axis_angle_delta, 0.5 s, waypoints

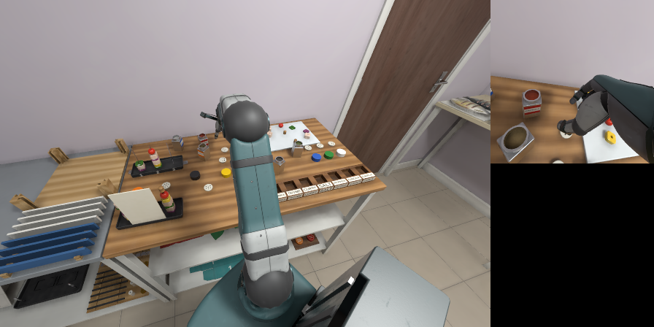R 675 -302 982, 29 21 -93, 59 -81 1, 27, tips 15 18 124, 15 76 126, 7 44 74. Base. Head -42 44. Camera 1 118 1521, 54 -48 -69, -67 -74 0

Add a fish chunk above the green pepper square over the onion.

position: -6.5 -18.6 -4.0; rotation: -0.13 0.27 -0.95 12.1; gripper: 2.8; thumb: 0.0 -0.1 0.0; index: 0.0 -0.1 0.0; middle: 0.0 0.0 -0.1
base: 0.0 0.0 0.0
